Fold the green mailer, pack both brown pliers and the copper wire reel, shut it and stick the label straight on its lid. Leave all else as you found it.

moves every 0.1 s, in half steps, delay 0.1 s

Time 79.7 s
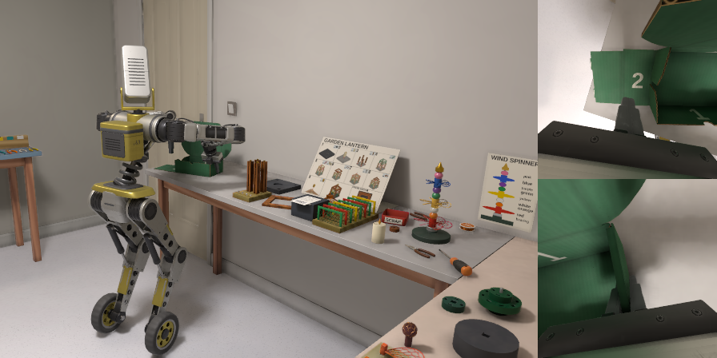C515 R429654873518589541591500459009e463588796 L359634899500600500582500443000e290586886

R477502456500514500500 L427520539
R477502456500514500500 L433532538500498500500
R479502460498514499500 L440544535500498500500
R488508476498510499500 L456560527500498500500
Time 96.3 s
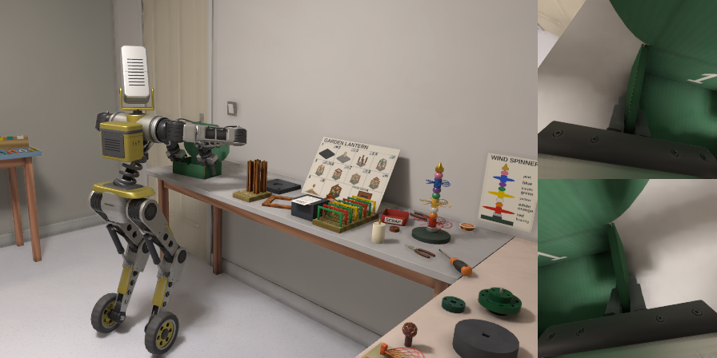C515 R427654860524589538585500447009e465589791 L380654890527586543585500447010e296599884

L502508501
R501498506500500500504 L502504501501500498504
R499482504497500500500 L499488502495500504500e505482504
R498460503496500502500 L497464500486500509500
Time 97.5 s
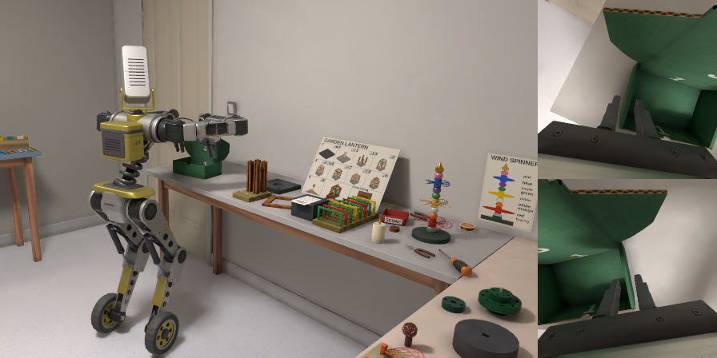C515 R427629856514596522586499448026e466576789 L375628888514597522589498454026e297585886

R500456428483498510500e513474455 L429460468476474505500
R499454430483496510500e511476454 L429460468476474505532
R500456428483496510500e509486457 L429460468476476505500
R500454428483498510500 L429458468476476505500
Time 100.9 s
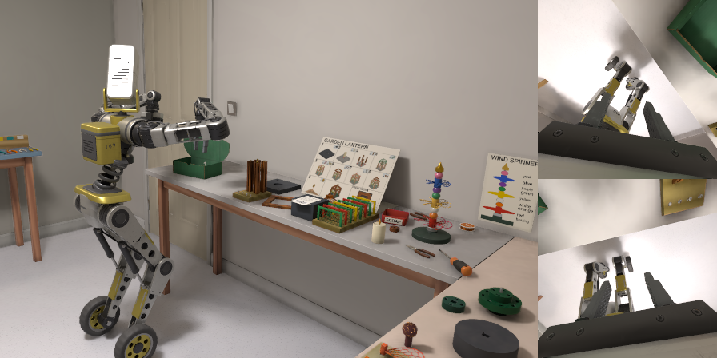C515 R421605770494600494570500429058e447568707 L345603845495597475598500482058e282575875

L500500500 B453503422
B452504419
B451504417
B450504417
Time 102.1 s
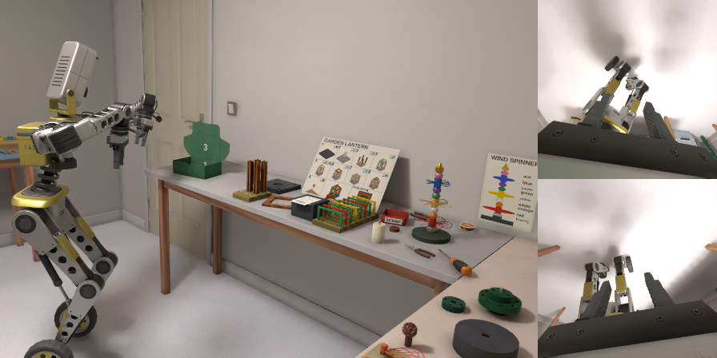C515 R351605678491600500505500400058e329568614 L345603784479597485561500421058e318575849

B463503438
R502500501 L500500503 B466502443
B469501448
B473501455
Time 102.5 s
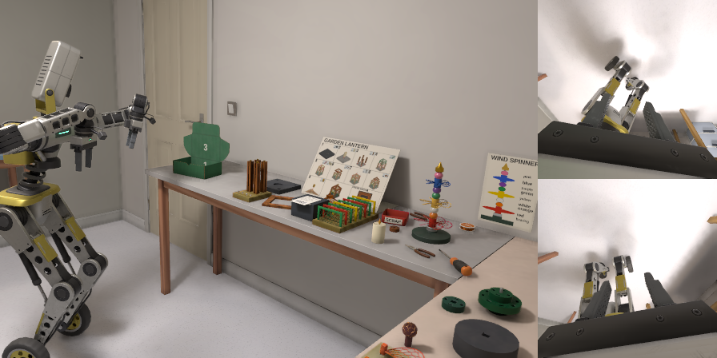C515 R321605664491600501484500401058e282568606 L337603769477597489543500410058e325575836

R502500501 B477501462
B482500469
B486500476
B490500484
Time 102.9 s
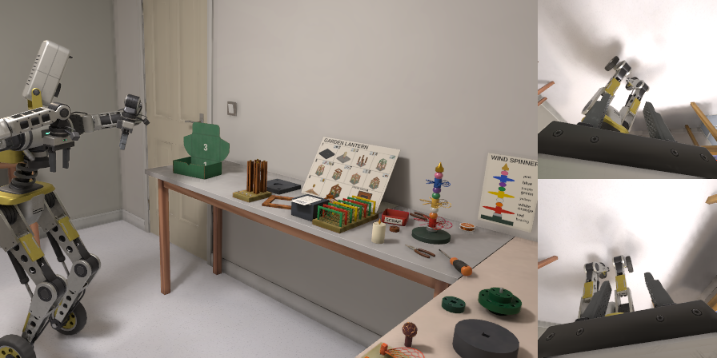C515 R304605659491600502473500404058e261568605 L332603762476597492533500406058e326575831

R502500501 L500500503 B495500492
hold
B504500499
B509500498
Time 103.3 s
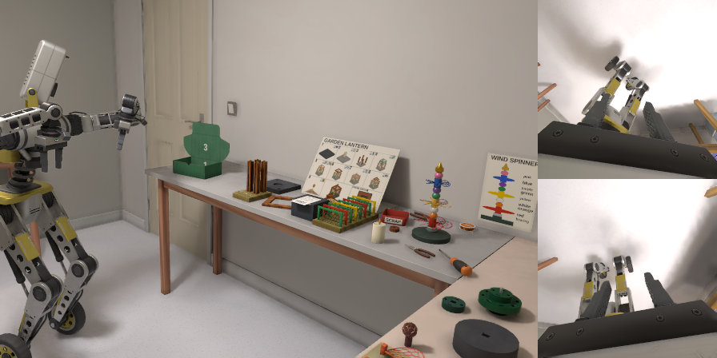C515 R301605658491600502471500404058e258568605 L331603760476597492531500405058e326575830

B514500497
B519500497
B523500496
B527500495
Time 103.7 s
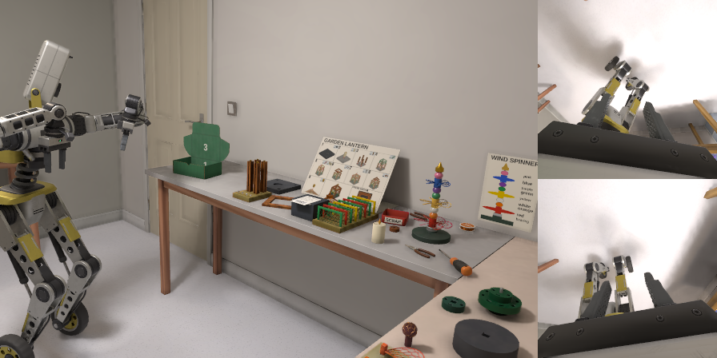C515 R306605656491600502470500405058e263568603 L336603758476597492530500405058e332575828

B531500494
B536500493
B540500492
B544499491
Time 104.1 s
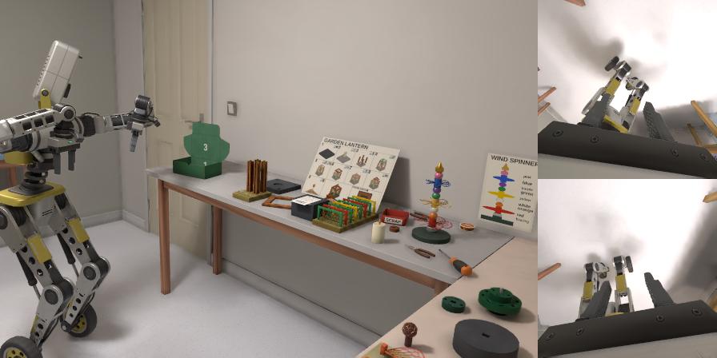C515 R317605651492600503468500405058e273568599 L349603753475597493529500404058e347575822

B547499491
B551500491
B555500490
B558499489
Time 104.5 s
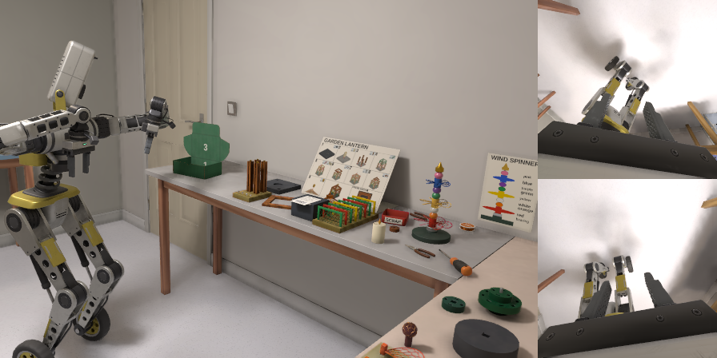C515 R334605643492600503466500406058e289568592 L369603743475597494526500403058e369575813

B560499488
B563499488
B566499488
B568499487
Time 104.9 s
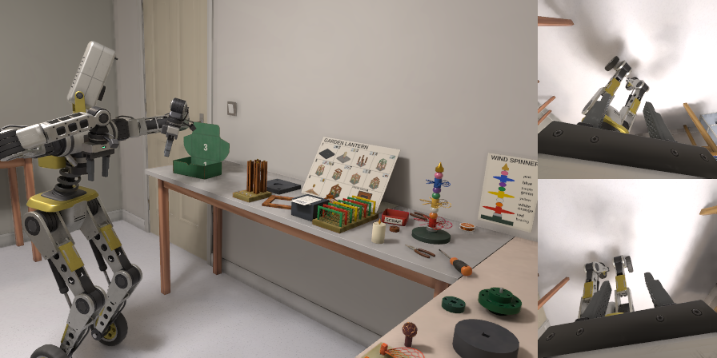C515 R356605632492600503463500407058e309568583 L394603731475597494523500403058e396575801

B570500486
B571500486
B573499487
B574499486
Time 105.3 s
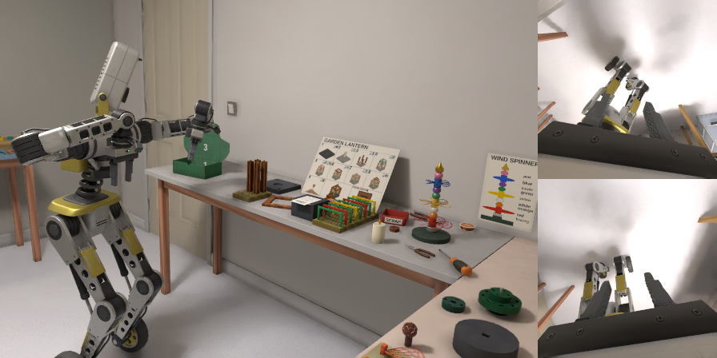C515 R381605618492600503459500409058e332568571 L423603716475597495519500402058e428575785

B575499486
B575499486
B576499486
B576499485
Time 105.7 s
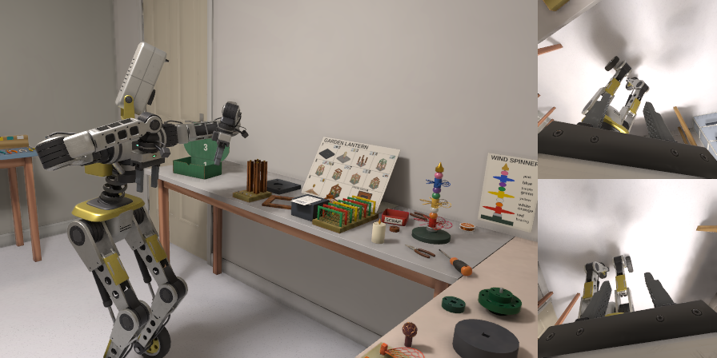C515 R407605602492600504455500411058e356568557 L453603698475597497515500401058e460575767

B575499485
B574499486
R500500500 B573499487
B573499487
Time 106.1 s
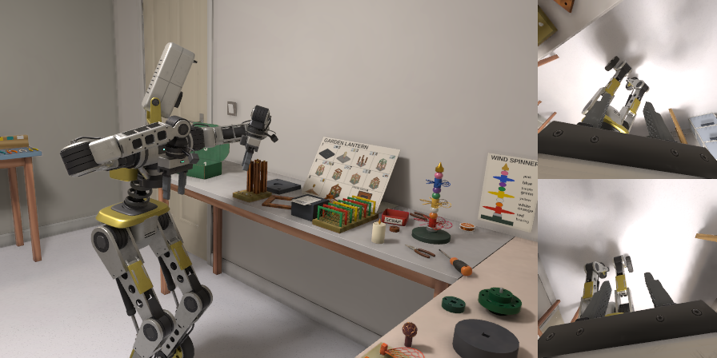C515 R432605585492600504451500413058e379568542 L482603679474597498510500401058e493575748

B571499486
B569499486
B567499487
B565499488
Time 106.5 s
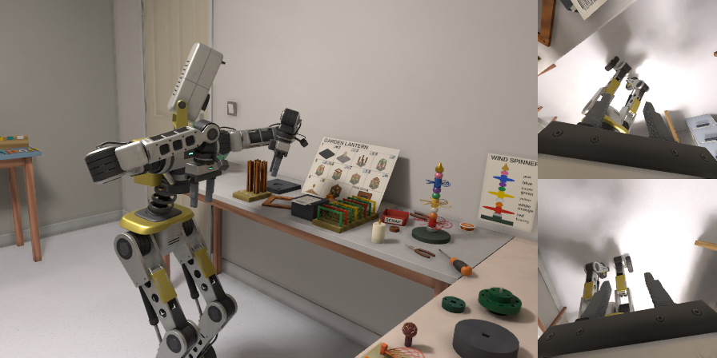C515 R455605568492600505448500415058e401568527 L509603659474597499506500400058e523575728

B562499489
B559500489
B556500489
B553500490
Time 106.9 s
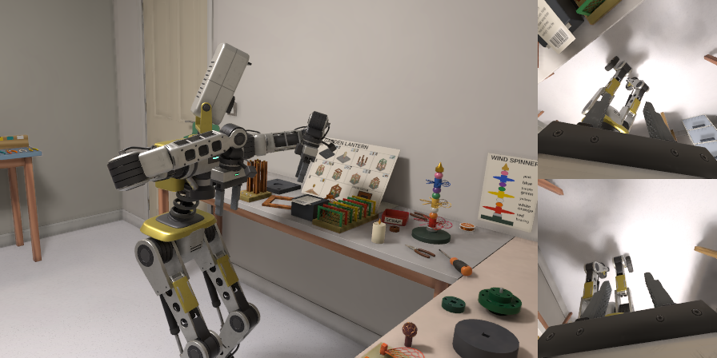C515 R475605552492600505445500417058e419568514 L532603642474597500503500400058e548575710

B550499491
B546499491
B542500492
B538500493
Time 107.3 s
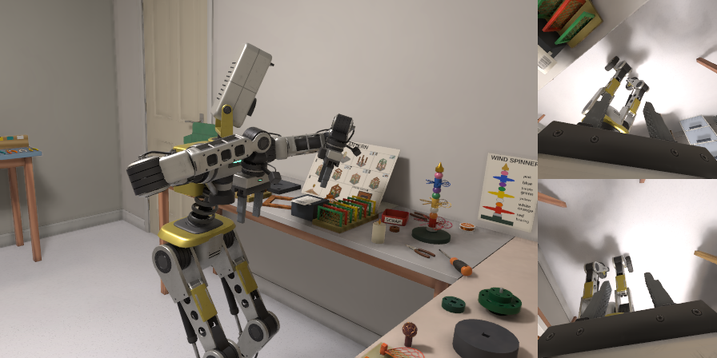C515 R491605539492600505442500418058e434568502 L551603627474597500500500400058e568575694

B534500493
B530500494
B526500495
B521500496
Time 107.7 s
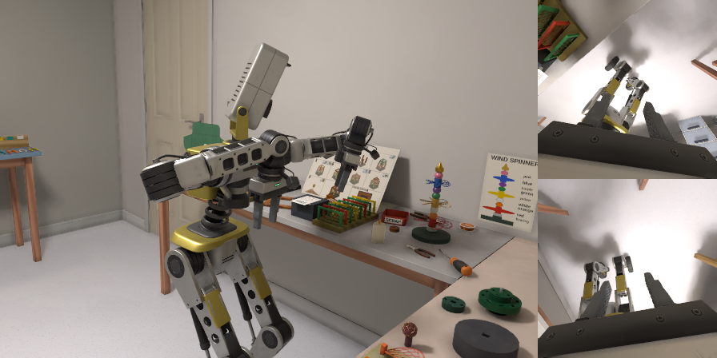C515 R501605529493600505441500419058e443568494 L563603616474597501498500400058e582575683

B516500497
B512500498
B507500499
hold
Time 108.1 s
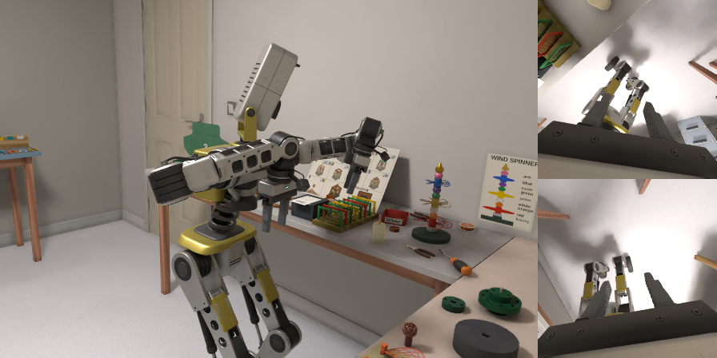C515 R507605524493600505440500420058e449568489 L569603610474597501497500400058e589575677

hold
hold
hold
hold
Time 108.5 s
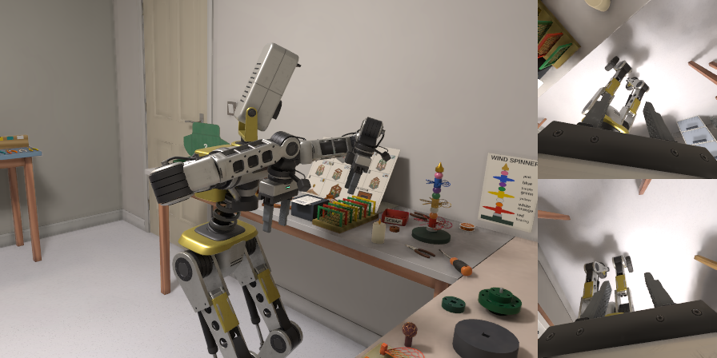C515 R507605524493600505440500420058e449568489 L569603610474597501497500400058e589575677

B504500501
B513500505
B527500511
B540501516
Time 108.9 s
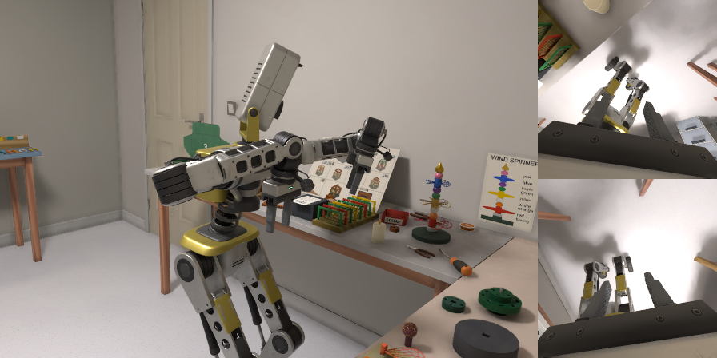C515 R510605523493600505441500419058e451568488 L572602609475597501498500400058e591575676

B550501519
B557501522
B562501524
B563501524
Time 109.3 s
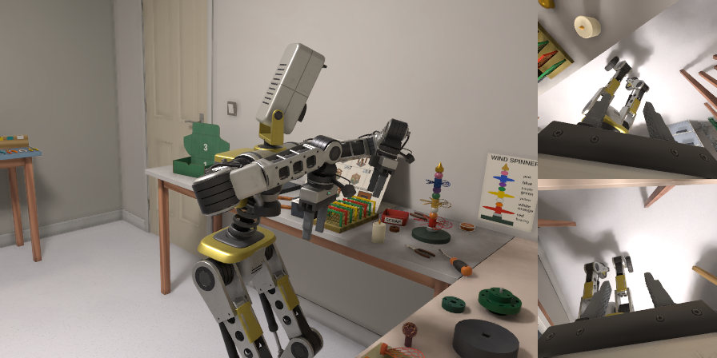C515 R534605512493600505446500416058e475568475 L590603602474597499504500400058e604575671

B561501523
B556501522
B549501519
B539501515
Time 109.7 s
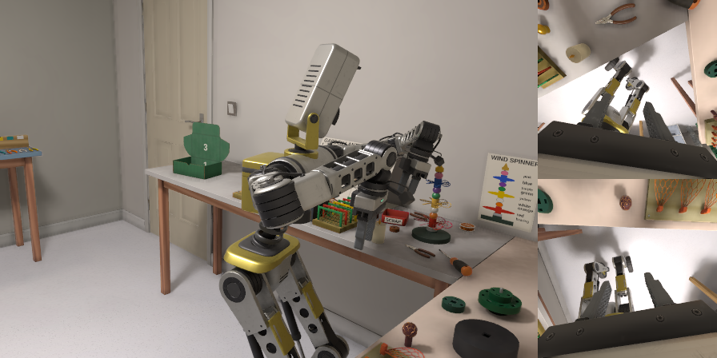C515 R565606500492600504452500412058e513568457 L615603595474597497511500401058e624575664

B527501511
B513500506
hold
hold
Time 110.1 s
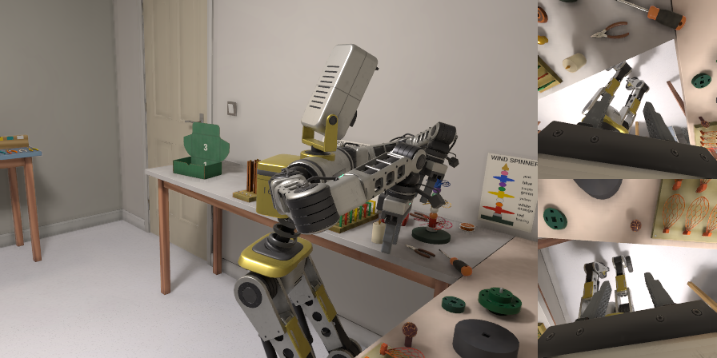C515 R574606498492600504454500411058e522568454 L621603593474597497513500401058e630575662

hold
hold
hold
hold
L498508530500512497500
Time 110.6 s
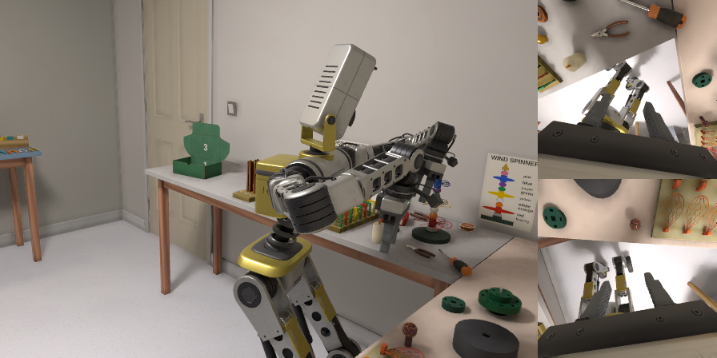C515 R573605498492600504454500411058e522568454 L621603593474597497513500401058e629575663

L496518564499522494500
L494526590497526493500
L493528601497528493500
L493530609497528493500
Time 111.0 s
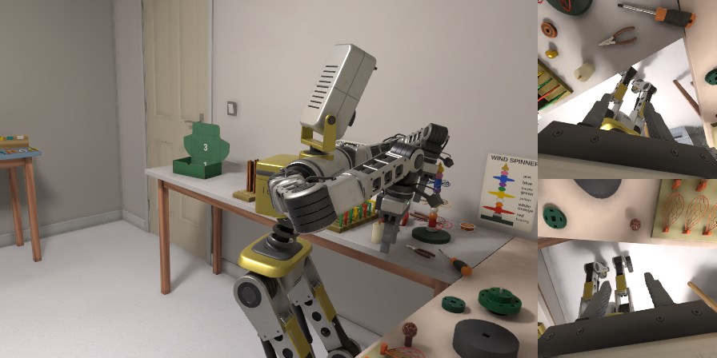C515 R573605498492600504454500411058e522568454 L620606605477597499500499400058e622577673

L492530610499528494500
L492530610500528493500
L493530609500528493500
L493530609497528493500
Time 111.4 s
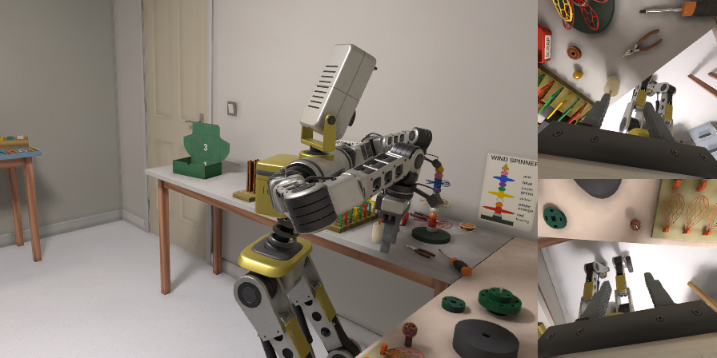C515 R573605498492600504454500411058e522568454 L618613629483598502480498402058e600579691

L496530608497528493500
L505526610500526493500e379474523
L516524608500528493500e401456507
L531518607500528493500
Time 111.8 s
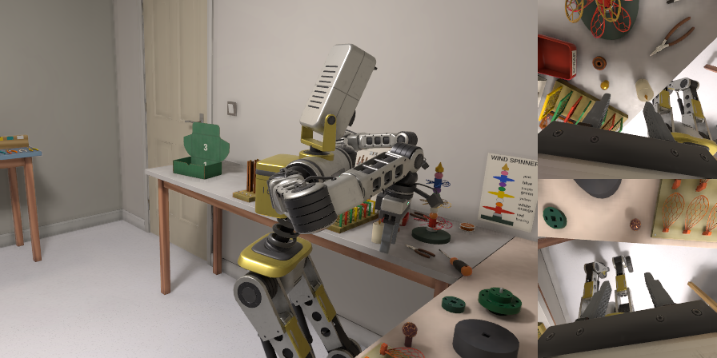C515 R573605498492600504454500411058e522568454 L618620655489599503459498409058e568573700

L542514605499528492500
L553510600497528493500
L562508595497528493500
L570508591499528492500e526512502
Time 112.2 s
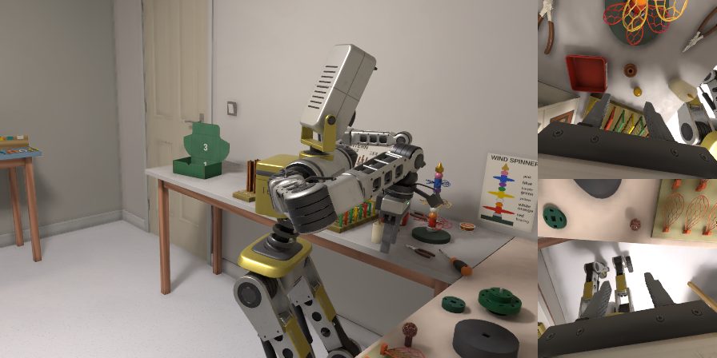C515 R573605498492600504454500411058e522568454 L627622677494600503441499419058e563572700

L574510586500528493500
L584518575499528492500
L590526563499528492500
L600532546499522494500
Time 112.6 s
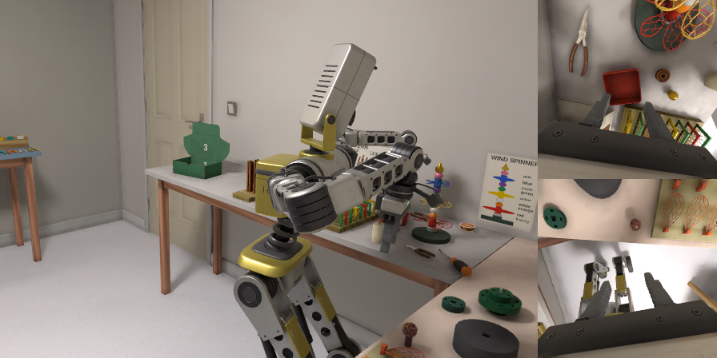C515 R573605498492600504454500411058e522568454 L643626695500600502426502433058e573574700

L605538529501514496500
L609544517
L603546511
L588538505
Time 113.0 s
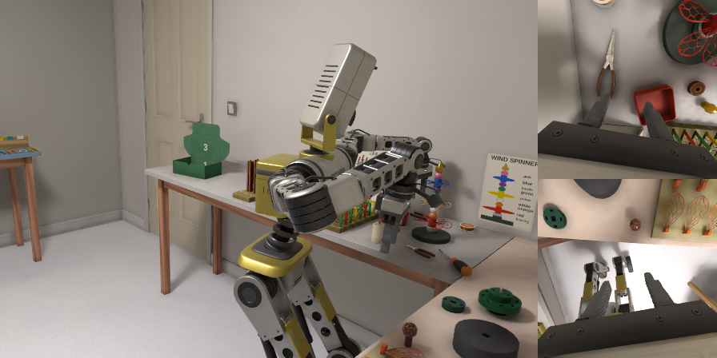C515 R573605498492600504454500411058e522568454 L662633702502600502420503440058e589577696

L569528501
L540516497
L516506495498502499500
hold
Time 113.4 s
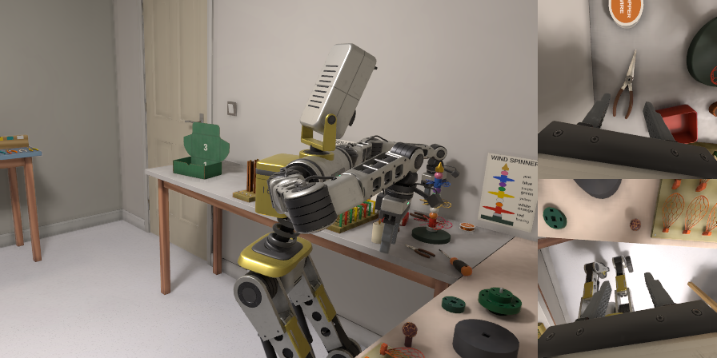C515 R573605498492600504454500411058e522568454 L676639704502600502420503440058e604581689

hold
hold
hold
hold
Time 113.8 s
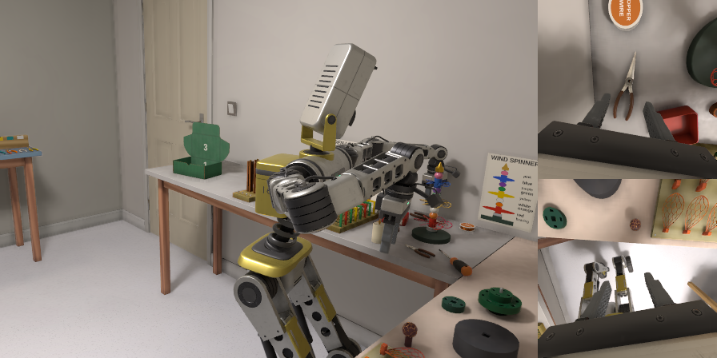C515 R573605498492600504454500411058e522568454 L676639703503600502420503441058e604581689

L501498498
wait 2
L500500500
hold
L506518495500498500486
L516548485
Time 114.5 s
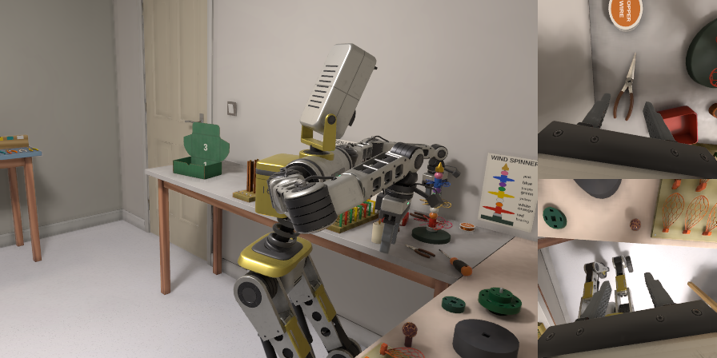C515 R573605498492600504454500411058e522568454 L677639703503600502420503440058e604581689

L520574480500498500500
L515584483500498500500
L509568491500498500500
L502538497
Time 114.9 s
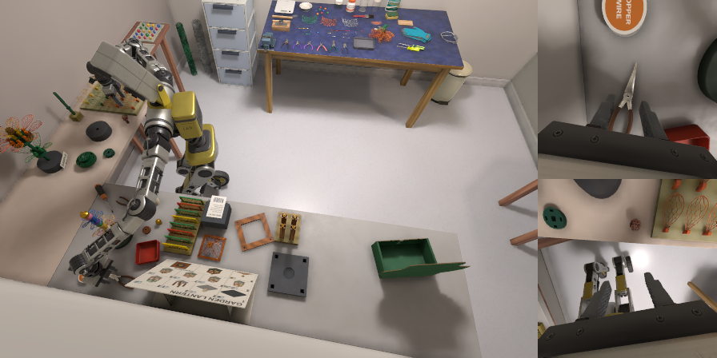C559 R287755529509600501486500599058e303718595 L316802303499600497530503595044e366734355

L500512500
L500502500
hold
hold
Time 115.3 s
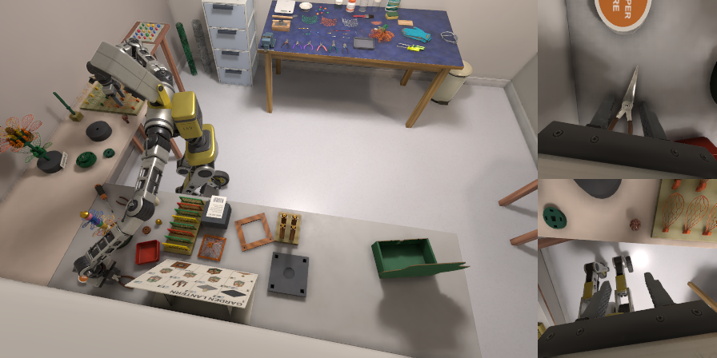C559 R287755529509600501486500599058e303718595 L315807303499600497529503596044e364735356

L500500500500500500460
L500500500500500500460
L500500500500500500460
hold
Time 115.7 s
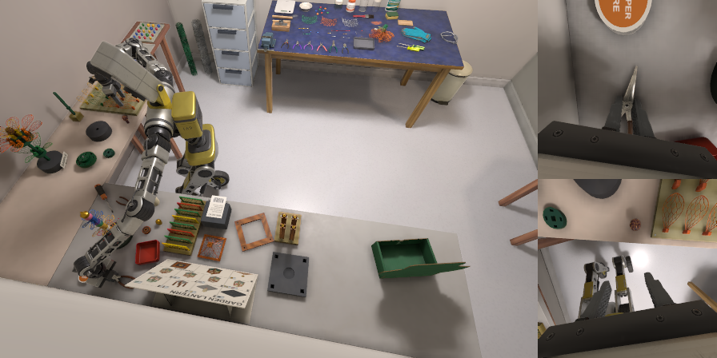C559 R287755529509600501486500599058e303718595 L315807303499600497529503596017e364735356

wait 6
R494506496500514500500 L503486501
R491514492501530502500 L503470501
R488520489503536501500 L503450501
R485524488503536501500 L506434504
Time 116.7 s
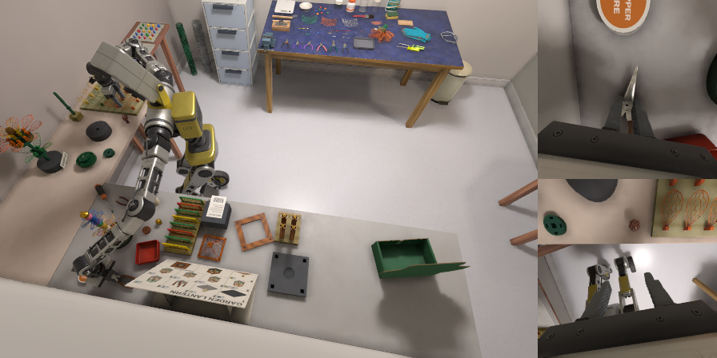C559 R286757528508600501497499600058e303718595 L316804303499600497529503596017e366734355

R483526487501536502500 L522420516
R483524487501536502500 L540412531500502500500
R483524487501536502500 L558422546500506500500e590476509
R483524487501536502500 L570440556502510499500e597484518
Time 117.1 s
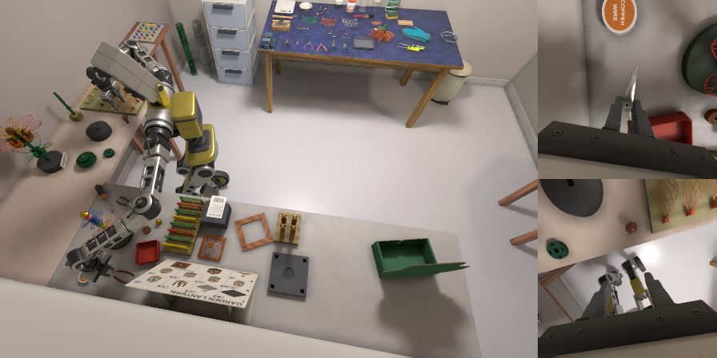C559 R282762526508600500524498597058e301719593 L320788307499600497530504595017e375730356

R483524487501536502500 L577456565502512499500
R483524487501536502500 L577464571502512499500
R483524487501536502500 L568470582501512497500
R483524487501536502500e489500487 L555474593503512497500
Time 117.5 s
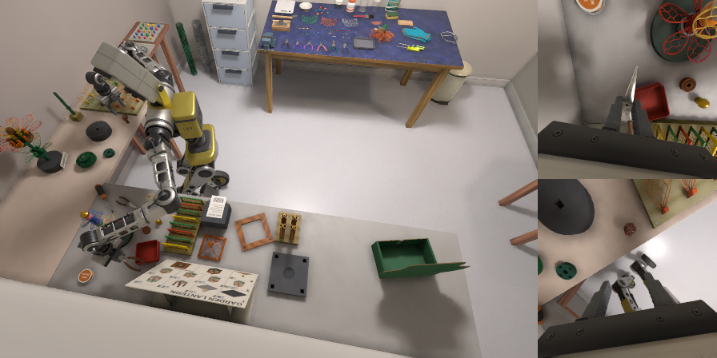C559 R278768522506600499552498585058e298721590 L338776322498600496538504592017e402725364

R483526487501534502500e489500487 L537480602504512499500
R483524487501534504500e490502489 L522486607502512499500
R483524487501536502500 L508490611502512499500
R483524487501536502500 L500492612504512499500e528504520
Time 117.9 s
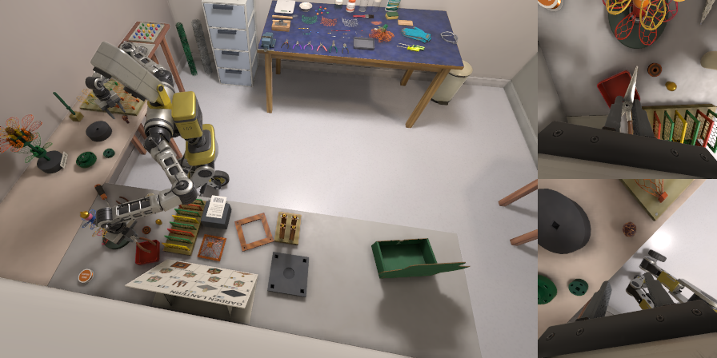C559 R274773519504600499573498568058e295722588 L345772344499600497546503589017e413723372

R483524487503536501500 L492494613504512499500
R483524487503536501500 L483494611502512499500
R482524485501536502500 L470494610502512499500
R481524487501536502500 L457492603504512499500e449506462
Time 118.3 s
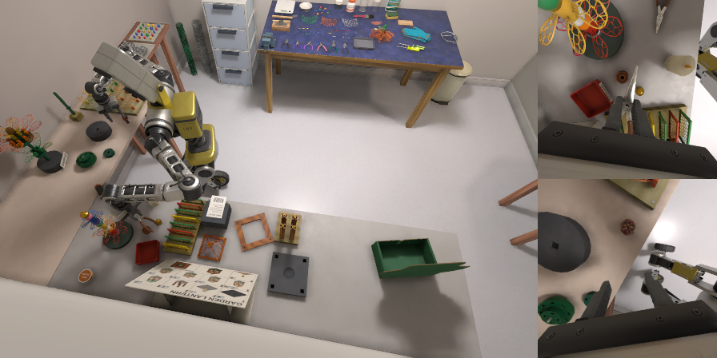C559 R271778516503600499589498546058e293724585 L342771368499600497553503585017e414724372

R483526487501534502500 L442492596504512499500e418510446
R483526487501534504500 L432492591504512499500e395508439
R483524487501536502500 L426492587504512499500e368514441
R483522487501536502500 L427490582502512499500
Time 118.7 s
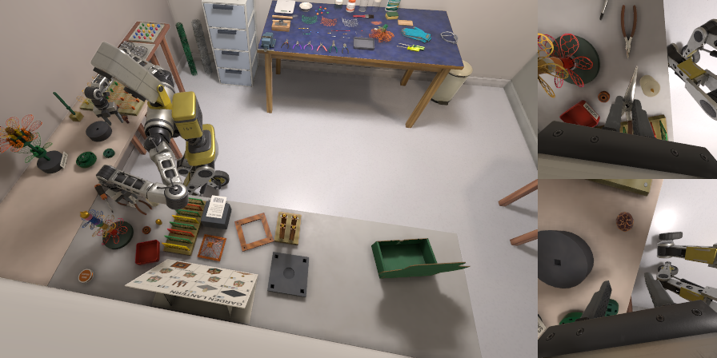C559 R267783514501600499597499524058e291725582 L332769385500600499560501580017e399725363

R486520490501536502500 L437492568503512501500
R489514493501532502500 L454494550502510499500
R494506496501520502500 L476496527
R499502498 L492498509500502500500
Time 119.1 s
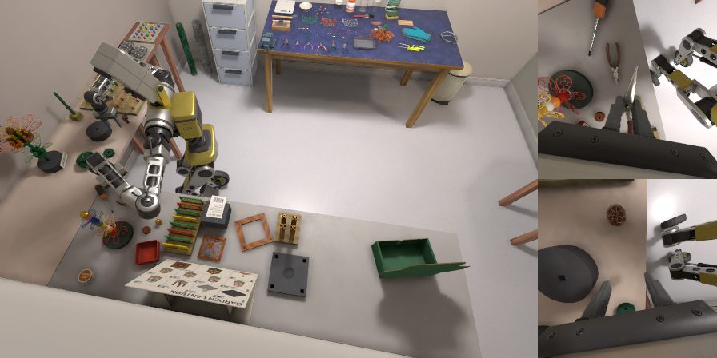C559 R264787512500600500600500498058e289727579 L319768400500600500566500575017e373729356

hold
R500500500500500500500
R500500500
hold
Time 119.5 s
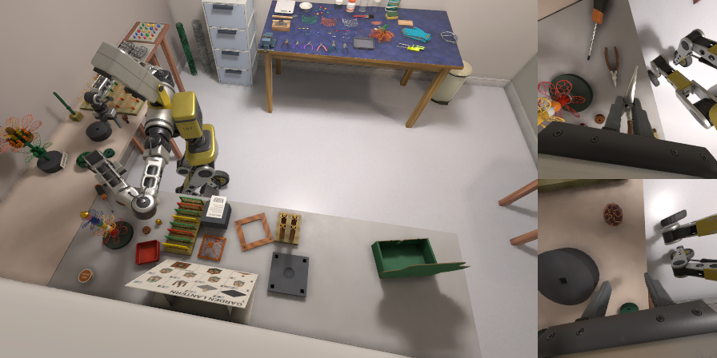C559 R264788511500600500600500495058e289727579 L318767401500600500567500575017e371729355

L500500500 B499500504
B499500511
B500500520
B500500529
